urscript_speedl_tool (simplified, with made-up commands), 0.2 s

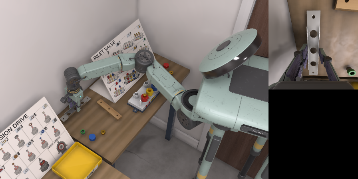R -292 1380 1100, -6 100 4, 78 7 -63, 32. Base. Camera 2178, 1 75 66, 100 -2 0

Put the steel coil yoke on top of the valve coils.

speedl(in_tool([0.016, 0.117, -0.129, -0.03, -0.01, -0.02]), a=5)
rq_move(216)
set_base([0.000, 0.000, 0.00])
